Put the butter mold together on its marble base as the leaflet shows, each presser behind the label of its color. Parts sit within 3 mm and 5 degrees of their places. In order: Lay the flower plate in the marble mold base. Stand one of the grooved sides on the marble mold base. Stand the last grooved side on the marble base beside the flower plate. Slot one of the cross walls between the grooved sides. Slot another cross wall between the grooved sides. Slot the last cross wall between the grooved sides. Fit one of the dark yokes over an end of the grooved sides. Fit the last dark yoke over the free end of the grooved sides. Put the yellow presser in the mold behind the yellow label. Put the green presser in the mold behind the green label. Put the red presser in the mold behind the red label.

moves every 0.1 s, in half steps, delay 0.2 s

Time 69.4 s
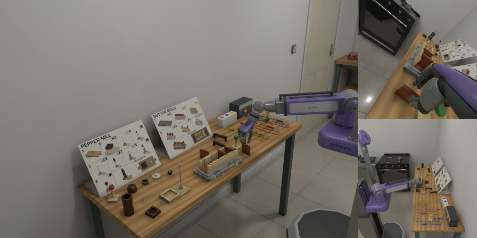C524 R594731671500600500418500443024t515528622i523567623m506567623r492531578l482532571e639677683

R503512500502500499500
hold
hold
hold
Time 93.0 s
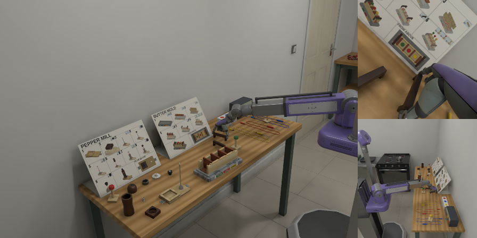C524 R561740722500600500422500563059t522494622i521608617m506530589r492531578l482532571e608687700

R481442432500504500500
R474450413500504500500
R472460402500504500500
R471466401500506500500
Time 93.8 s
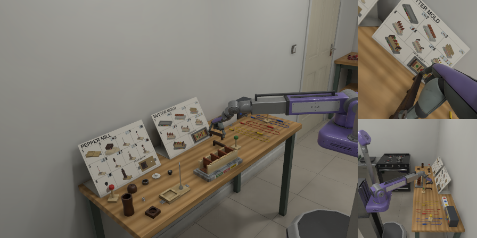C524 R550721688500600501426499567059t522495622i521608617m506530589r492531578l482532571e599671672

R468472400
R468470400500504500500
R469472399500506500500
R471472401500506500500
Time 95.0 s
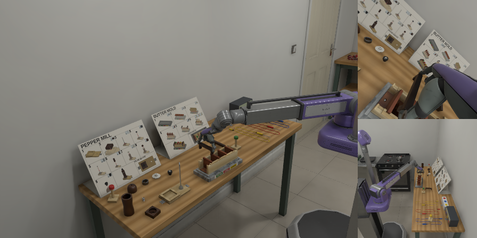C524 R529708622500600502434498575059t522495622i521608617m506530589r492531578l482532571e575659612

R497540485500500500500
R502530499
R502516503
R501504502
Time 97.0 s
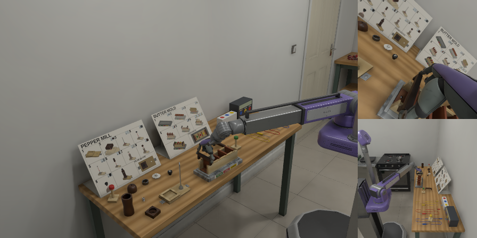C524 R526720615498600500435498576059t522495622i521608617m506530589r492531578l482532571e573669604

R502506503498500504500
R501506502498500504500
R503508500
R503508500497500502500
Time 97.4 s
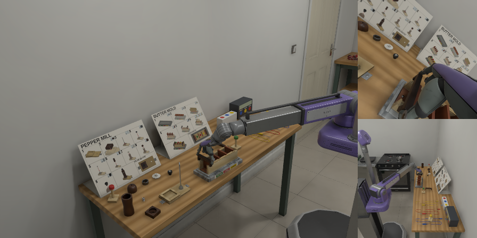C524 R526721615496600499435498576059t522495622i521608617m506530589r492531578l482532571e574671605

R503508500
R502506503496500505500
R502504503491500511500
R504504502491500511500
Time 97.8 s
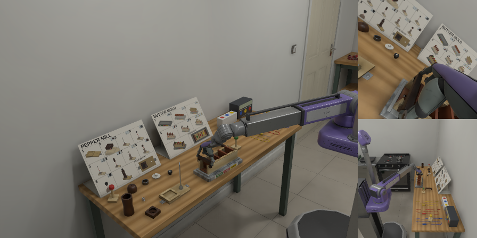C524 R527724615494600497435499576059t522495622i521608617m506530589r492531578l482532571e575673606

R503504500
R502502499
hold
R504498502
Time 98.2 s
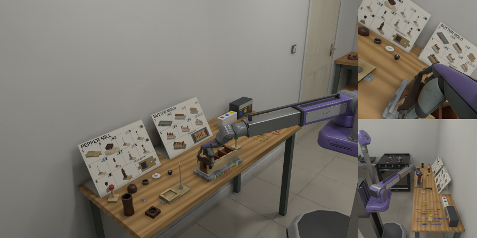C524 R526725615488599492435498576059t522495622i521608617m506530589r492531578l482532571e578675608

R505498504
hold
R503500500502500499500
R500502500505500494500
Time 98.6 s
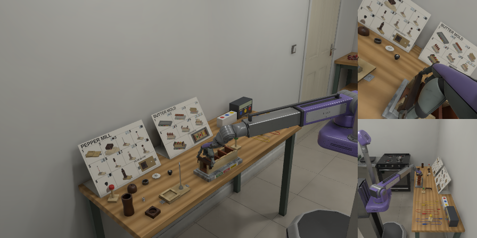C524 R527725616488599492435498576059t522495622i521608617m506530589r492531578l482532571e578675608

R499502498511500487500
R499500498512500486500
R499500498509500489500
R500500500505500494500
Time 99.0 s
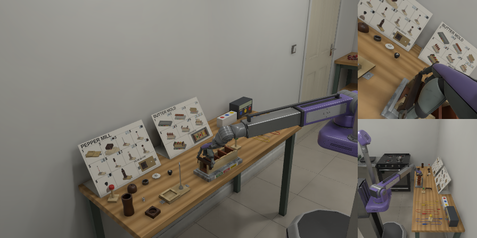C524 R527726615493600496435498576059t522495622i521608617m506530589r492531578l482532571e575675606

hold
hold
Rt503493500i500504499
Rt506487498i501508496
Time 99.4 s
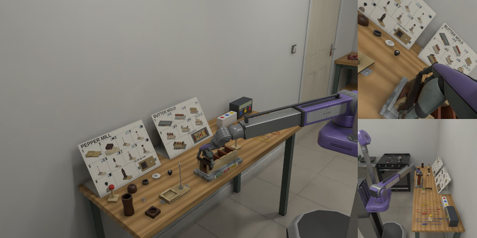C524 R526727615498600501435498576059t522495622i521608617m506530589r492531578l482532571e572675604

Rt508482495
Rt503491497i501506497
Rt497502501i501501500
Rt495507503
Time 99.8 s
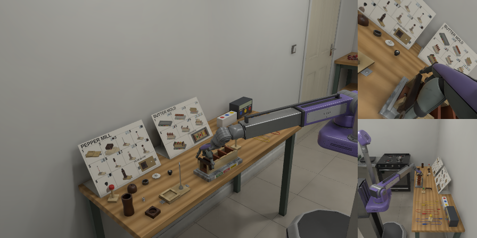C524 R526727615498600501435498576075t528482620i522615614m506530589r492531578l482532571e572675604

Rt495506502i500498501
hold
hold
R501482502
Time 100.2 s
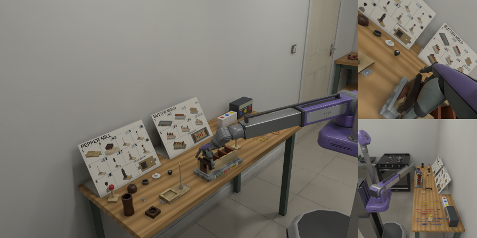C524 R526727615498600501435498576072t523486621i522615614m506530589r492531578l482532571e572675604

R502464503
R507448510
R510440520
R517446542
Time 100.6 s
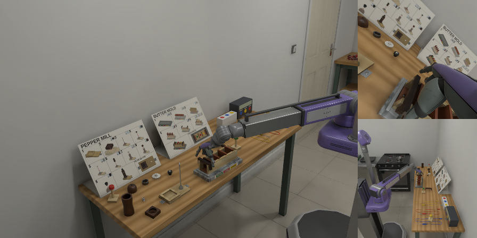C524 R526723616498600501435498576071t523486621i522614614m506530589r492531578l482532571e573672604

R527460565
R533478584499500498500
R538492598
R539506603
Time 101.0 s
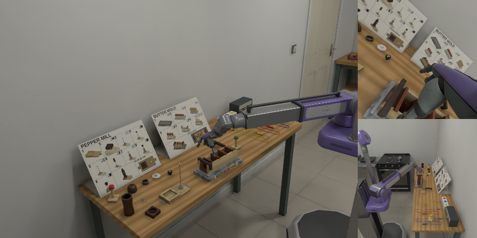C524 R531712627498600501435498576071t523486621i522614614m506530589r492531578l482532571e578662617

R541512601500502500500
R541516601
R539518600
R539518600
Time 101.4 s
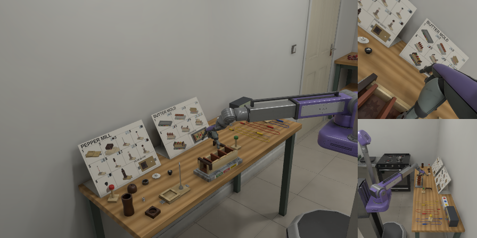C524 R538713646499600500435499576071t523486621i522614614m506530589r492531578l482532571e585663632

R539518600
R541520601
R538524598
R536532592500502497500
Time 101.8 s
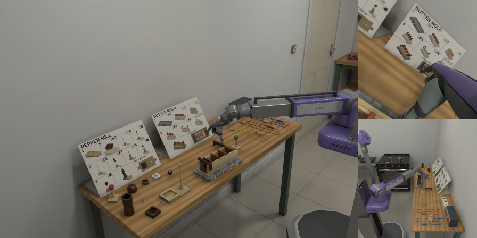C524 R546718668499600500436499577071t523486621i522614614m506530589r492531578l482532571e593667651

R533540584
R525548563
R517552537
R510546517
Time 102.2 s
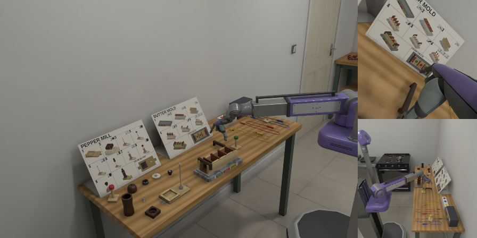C524 R554725689500600500436500577071t523486621i522614614m506530589r492531578l482532571e600673668

R503532505
R503516500
hold
hold
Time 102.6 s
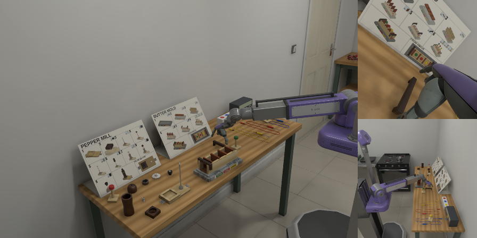C524 R556735694500600500436500577071t523486621i522614614m506530589r492531578l482532571e602682672

hold
hold
R503512500
R503526500
R500528500498500501500
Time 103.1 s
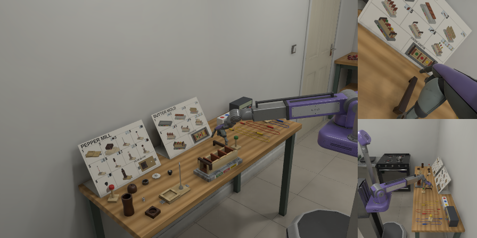C524 R556736694500600500436500577071t523486621i522614614m506530589r492531578l482532571e602682672

R500522500
R503512500
hold
hold
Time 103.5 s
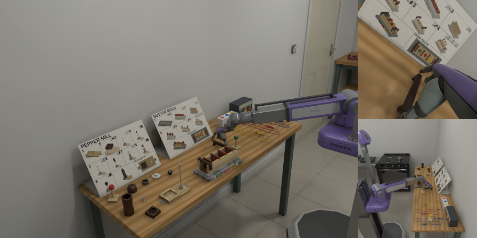C524 R556742694500600500436500577071t523486621i522614614m506530589r492531578l482532571e601687672

Rt499503501i499493503
Rt499508501i499494503
Ri500494503
Ri500494503
Rt500503500i500491503
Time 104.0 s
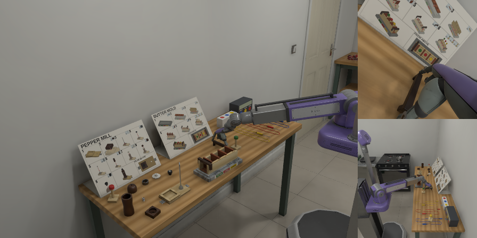C524 R556742694500600500436500577065t522489622i521610616m506530589r492531578l482532571e602688672

Rt500505500i499490504
Rt500506500
Rt499508500
Rt499509500
Rt499510499
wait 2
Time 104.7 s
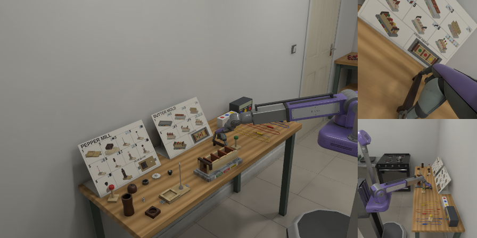C524 R556742694500600500436500577060t522493622i521607618m506530589r492531578l482532571e602688672

R503484500
R503466498
R506446488
R509430474
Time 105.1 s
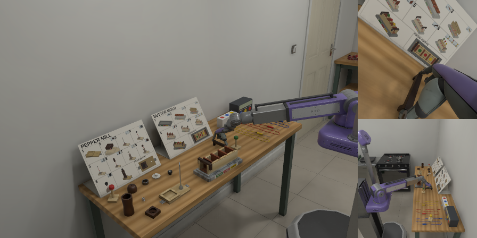C524 R556740694500600500436500577059t522495621i521609617m506530589r492531578l482532571e602685672

R516426454
R522428435
R526436420503498500500
R529446413
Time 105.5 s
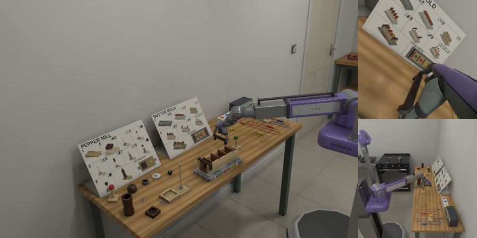C524 R558728688500600500436500577059t522495621i521609617m506530589r492531578l482532571e604676667

R529456410
R529460410
R528470419
R522484435500498500500
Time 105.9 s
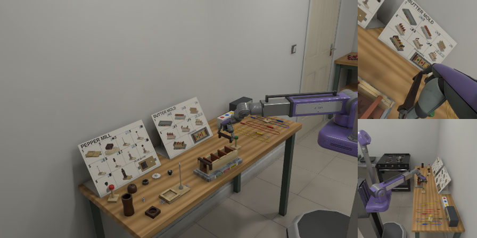C524 R563716669499600501436499577059t522495621i521609617m506530589r492531578l482532571e610666651

R517502451
R511516470
R507524485
R502526496
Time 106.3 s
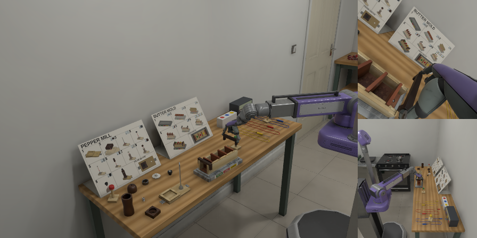C524 R568713654499600502435498576059t522495621i521609617m506530589r492531578l482532571e615663638

R503518500
hold
hold
hold
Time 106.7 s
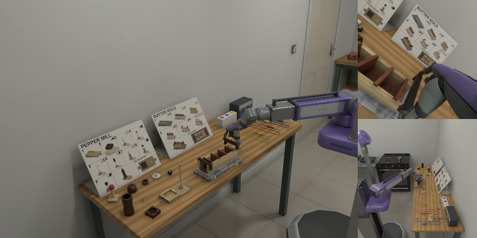C524 R569718652499600502435498576059t522495621i521609617m506530589r492531578l482532571e615667637

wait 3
R500500500
R502504499
R503506500500500503500
R503506500498500504500
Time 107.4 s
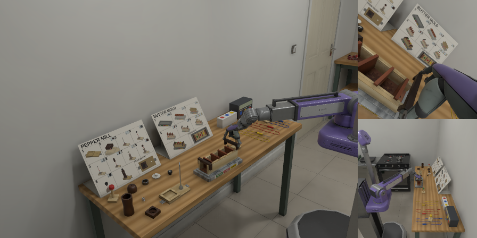C524 R569718652499600501435499576059t522495621i521609617m506530589r492531578l482532571e615668637

R503508500
R503508500497500502500
R501508502
R502508503498500504500
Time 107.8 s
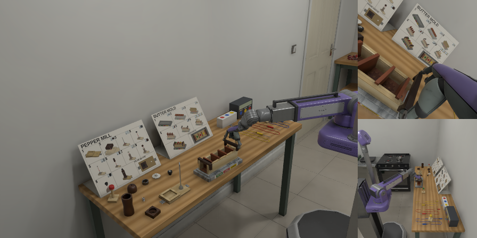C524 R569720652498600500435498576059t522495621i521609617m506530589r492531578l482532571e616669637

R501508502498500504500
R503506500
R503506500497500502500
R501508502
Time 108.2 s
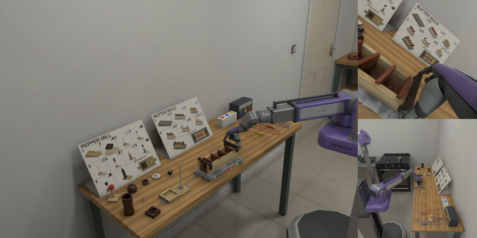C524 R569722652495600498435498576059t522495621i521609617m506530589r492531578l482532571e617671638

R502508503495500506500
R504506502491500511500
R504504502493500510500
R503504500496500505500
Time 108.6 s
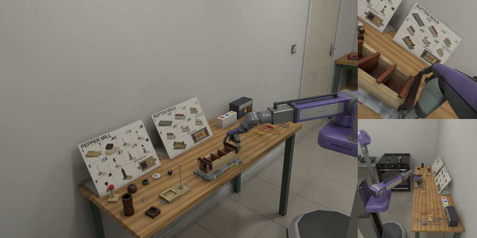C524 R569724652492600495435498576059t522495621i521609617m506530589r492531578l482532571e618673639

R501504502
hold
R504498502
hold
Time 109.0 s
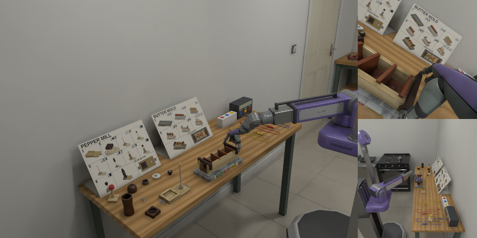C524 R569726652488599492435498576059t522495621i521609617m506530589r492531578l482532571e620675640

R504498502
R504500502502500499500
R501500502505500494500
R498500497511500487500
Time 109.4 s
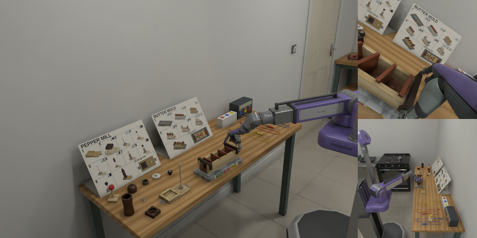C524 R569726652489599493435498576059t522495621i521609617m506530589r492531578l482532571e621675641

R498502497512500486500
R499502498509500489500
R500502500505500494500
hold
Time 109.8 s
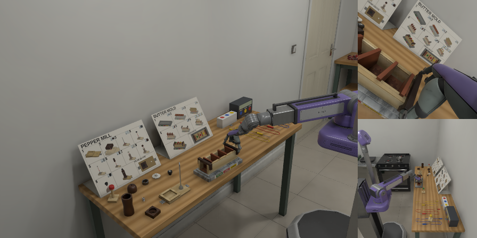C524 R569726652497600500435498576059t522495621i521609617m506530589r492531578l482532571e617675638

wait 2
Rt506491499i501509496
Rt508483497i501508496
Rt510482495i501507496
Rt500493498
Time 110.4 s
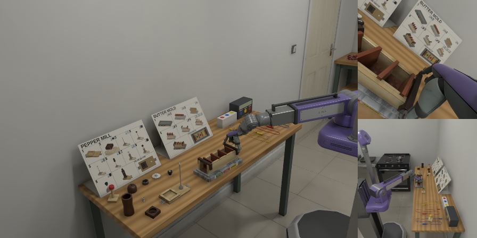C524 R569727652499600501435498576061t523494621i521610616m506530589r492531578l482532571e615675637

Rt495504502i501499501
Rt493507503
Rt496506502
Rt498503501
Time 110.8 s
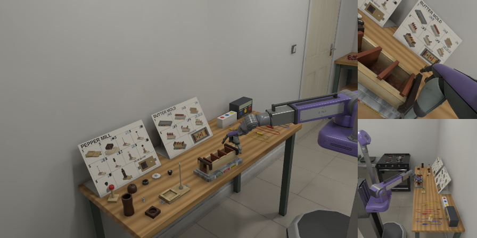C524 R569727652499600501435498576078t527480619i522617613m506530589r492531578l482532571e615675637

hold
hold
R501482502
R502464503
R506448508
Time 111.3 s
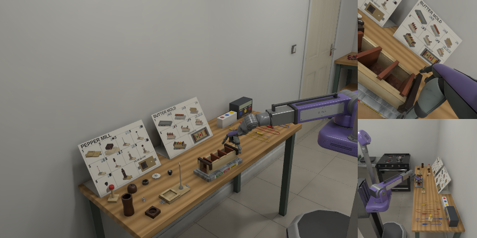C524 R569727652499600501435498576071t523486621i523615614m506530589r492531578l482532571e616675637

R512438516
R524442537499496498500
R532450556500494500500
R536466568500492500500
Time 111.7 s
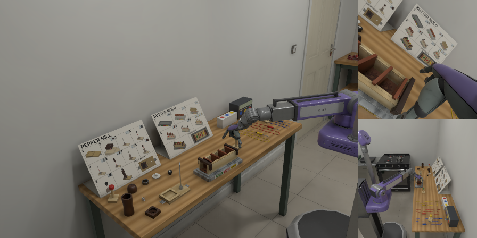C524 R570716653499600501435498576071t523486621i523615614m506530589r492531578l482532571e617666638

R535480573500492500500
R528488573500492500500
R518494570500492500500
R520498579500492500500
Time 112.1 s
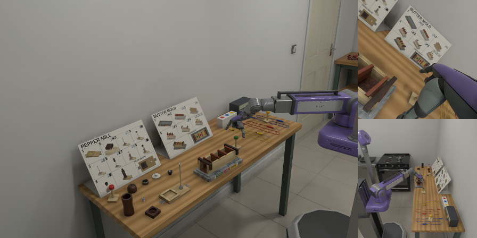C524 R577709667499600501431499572071t523486621i523615614m506530589r492531578l482532571e625660651

R526502587502492499500
R531502596502492499500
R535504600500490500500
R539504600501490502500
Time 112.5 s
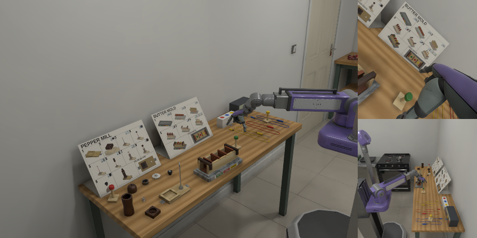C524 R582709687500600501426499567071t523486621i523615614m506530589r492531578l482532571e632660671

R544502596501492502500
R547502594500492500500
R552502593500492500500
R555502594500492500500
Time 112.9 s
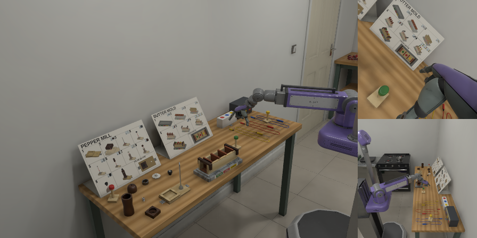C524 R590709706499600500421499562071t523486621i523615614m506530589r492531578l482532571e639661685

R558502591502492499500
R558502589502492499500
R561502589500492500500
R561502589500492500500
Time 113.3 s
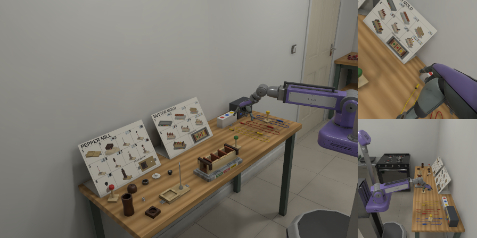C524 R601710726499600500417499556071t523486621i523615614m506530589r492531578l482532571e649661702

R563504588502492499500
R565504584502490499500
R567502583500490500500
R568502582500492500500
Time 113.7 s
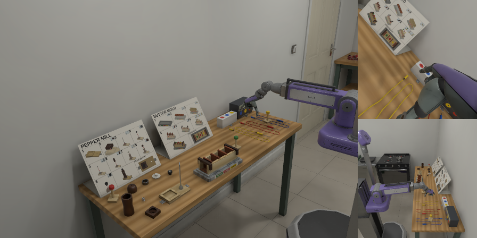C524 R614711746499600500414499551071t523486621i523615614m506530589r492531578l482532571e660662719

R566504576502492499500
R563504563502492499500
R556502554500494500500
R551500540500496500500
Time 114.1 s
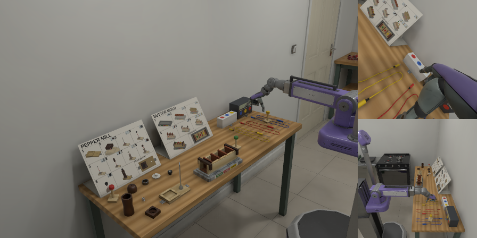C524 R628712764499600500410499544071t523486621i523615614m506530589r492531578l482532571e671663735

R548500529502496499500
R557502528500494497500
R569504534499492498500
R569508542500492500500
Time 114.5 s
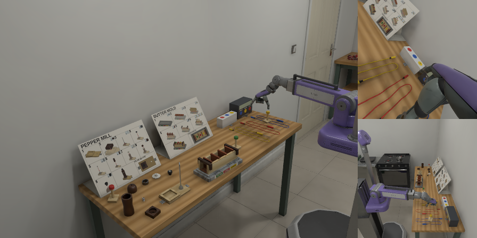C524 R640713773499600500409499541071t523486621i523615614m506530589r492531578l482532571e681663744

R562514542500492500500
R544524535
R527534525502498499500
R514534512502498499500
